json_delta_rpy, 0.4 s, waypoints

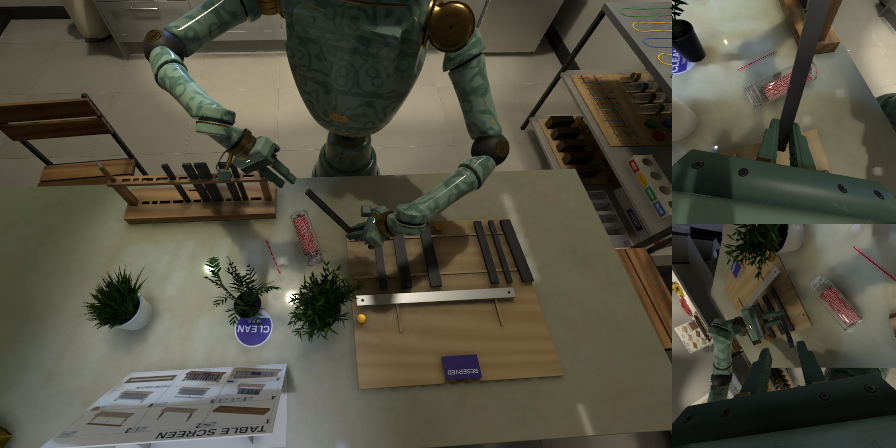R 465 -31 319, -4 67 -74, 5 -74 -67, 36. L 450 154 130, 4 -67 -74, -100 3 -8, 15. Base. Camera 899 243 1013, -46 -14 -88, -34 94 2

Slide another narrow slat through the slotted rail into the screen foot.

{"right": {"position": {"x": -0.1, "y": 4.9, "z": -2.5}, "rotation": {"roll": 0.5, "pitch": -0.3, "yaw": 0.0}}, "left": {"position": {"x": -6.2, "y": -17.5, "z": 6.8}, "rotation": {"roll": -5.1, "pitch": 4.7, "yaw": 4.8}, "grip": 0.00}, "base": {"forward": 0.1, "left": -0.2, "turn_left": 0.0}}
